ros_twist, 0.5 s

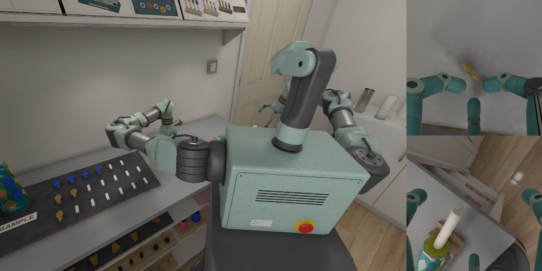R 726 -208 136, 29 24 -93, -71 -59 -37, 139, tips 0 -77 147, 67 39 146, -67 38 146. L 506 388 38, 0 0 -100, -18 -98 0, 24, tips 0 21 132, 17 -10 132, -17 -10 132. Base. Camera -335 196 659, 84 0 -54, 3 -100 5

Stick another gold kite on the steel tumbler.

right_twist: {linear: {x: 0.000, y: 0.000, z: 0.000}, angular: {x: 0.00, y: 0.00, z: 0.00}}
right_gripper: {position: 0.139}
right_thumb: {thumb_x: 0.000, thumb_y: 0.000, thumb_z: 0.000}
right_index: {index_x: 0.000, index_y: 0.000, index_z: 0.000}
right_middle: {middle_x: 0.000, middle_y: 0.000, middle_z: 0.000}
left_twist: {linear: {x: 0.014, y: 0.006, z: -0.014}, angular: {x: 0.00, y: 0.00, z: 0.00}}
left_gripper: {position: 0.025}
left_thumb: {thumb_x: 0.000, thumb_y: 0.000, thumb_z: 0.000}
left_index: {index_x: 0.000, index_y: 0.000, index_z: 0.000}
left_middle: {middle_x: 0.000, middle_y: 0.000, middle_z: 0.000}
cmd_vel: {linear: {x: 0.000, y: 0.000}, angular: {z: 0.000}}
